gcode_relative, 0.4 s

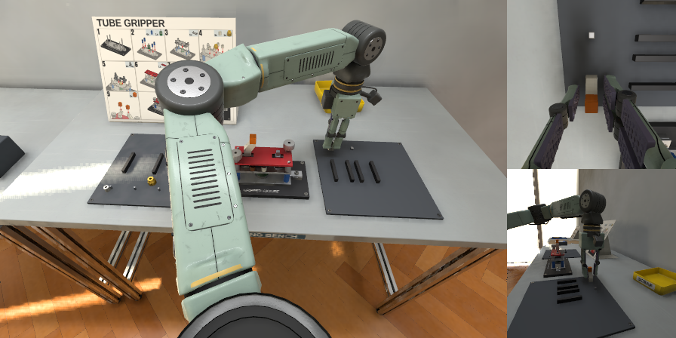R 748 -209 897, 0 0 -100, -100 4 0, 30. Base. Camera 236 1 1320, 68 1 -73, 1 -100 0

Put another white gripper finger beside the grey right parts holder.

G91 G1 X0.0 Y0.0 Z7.9 A0.0 B0.0 C0.0 S30.1
